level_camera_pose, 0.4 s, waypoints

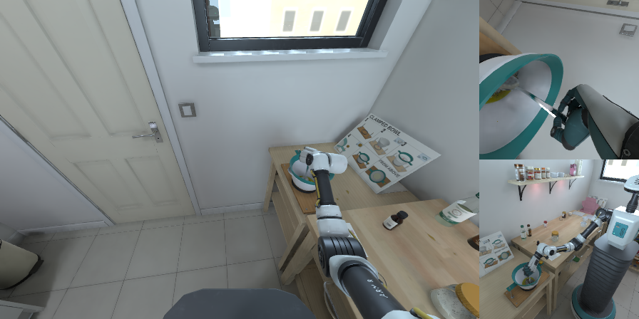R 362 534 619, 53 48 70, -84 20 50, 4, tips 18 33 107, 18 59 108, 7 44 65, -10 42 57, -22 41 52. Base. Head 0 41. Camera 719, 0 66 75, 100 0 0
R591634405553548570416520550004t500500500i500500500m500500500r500500500l500500500 B500500500 E500500

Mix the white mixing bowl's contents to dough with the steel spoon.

R592633413553547571416519550000t500504497i501495498r500499500
